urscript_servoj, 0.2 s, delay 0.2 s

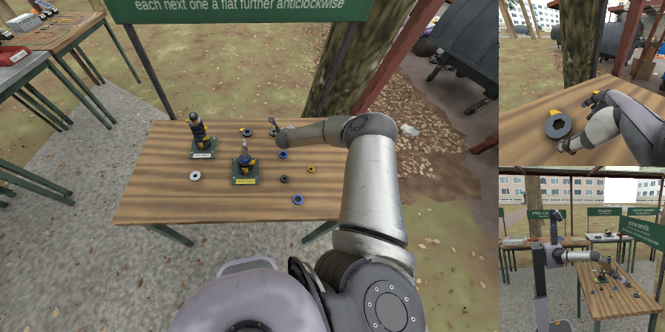R joints 105 33 30 82 34 45 3, 659 -272 53, 66 22 -72, 31 -95 -1, 47, tips 13 -2 105, 13 80 106, 5 36 62, -8 34 55. Torso joints 817. Base. Head -11 57. Camera 120 -16 627, 54 -10 -84, -19 -98 0
servoj([1.8249, 0.5816, 0.5213, 1.4300, 0.5965, 0.7786, 0.0468])
rq_move(105)
set_thumb([0.013, -0.002, 0.105])
set_index([0.013, 0.080, 0.106])
set_middle([0.005, 0.036, 0.062])
set_ring([-0.008, 0.034, 0.055])
set_torso([0.817])
set_base([0.000, 0.000, 0.0000])
set_head([-0.1921, 0.9876])

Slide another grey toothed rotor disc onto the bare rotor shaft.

servoj([1.6432, 0.4461, 0.5555, 1.1314, 0.6723, 0.6801, 0.0156])
rq_move(138)
set_thumb([0.013, 0.005, 0.105])
set_index([0.013, 0.075, 0.106])
set_middle([0.005, 0.036, 0.061])
set_head([-0.1937, 0.9864])
